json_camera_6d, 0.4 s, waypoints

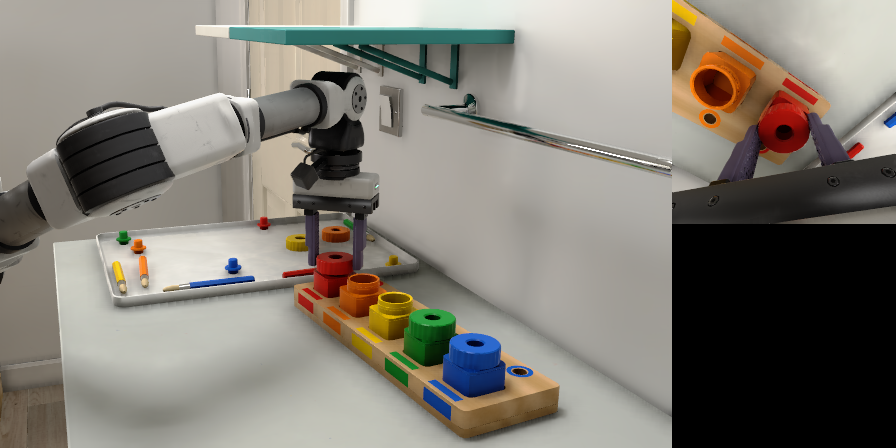R 0 48 1068, -1 96 26, -96 -8 26, 53. Base. Camera 402, 1 -97 -26
{"arm": {"position": [0.000, 0.048, 1.068], "rotation": [-0.273, 0.252, -0.929, -0.962, -0.079, 0.262], "gripper": 0.053}, "base": [0.000, 0.000, 0.000]}

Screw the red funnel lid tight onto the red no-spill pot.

{"arm": {"position": [0.000, 0.049, 1.068], "rotation": [-0.243, 0.252, -0.937, -0.970, -0.073, 0.232], "gripper": 0.063}, "base": [0.000, 0.000, 0.000]}
